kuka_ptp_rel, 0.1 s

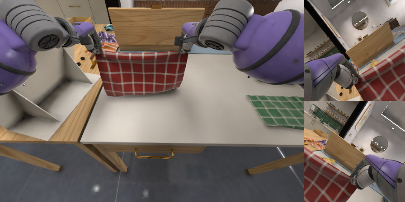R joints 107 44 -68 116 32 -78 65, 612 -117 1032, 41 2 -91, 91 5 41, 0, tips 16 44 122, 22 57 125, 4 54 124, -12 52 122. L joints 94 54 -51 116 37 -72 51, 612 203 1032, 40 -2 -91, -91 5 -40, 0, tips 15 -43 122, 21 -56 125, 4 -55 123, -12 -52 122. Torso joints 375. Base. Head 0 50. Camera 180 0 1250, 64 0 -77, 0 -100 0

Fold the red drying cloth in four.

R: PTP_REL {A1 1.16, A2 -0.92, A3 0.60, A4 -2.13, A5 1.51, A6 -0.02, A7 -1.55}
L: PTP_REL {A1 1.65, A2 -1.37, A3 0.17, A4 -2.28, A5 1.18, A6 -0.61, A7 -1.55}
L: GRIP(0.1)
